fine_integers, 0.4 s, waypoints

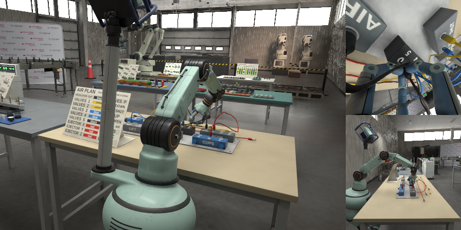R 576 104 81, -6 55 -83, -28 79 55, 9, tips 0 -9 131, 13 6 134, -13 4 133. Base. Camera -805 -393 510, 88 40 -25, 42 -91 3
57582,10404,8131,-4521,29514,9084,853,0,-915,13066,1259,626,13368,-1289,428,13331,0,0,0

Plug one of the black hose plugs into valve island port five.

57521,10602,7994,-4608,29771,9379,0,0,-719,12972,302,169,12741,-259,283,12704,6,1,0
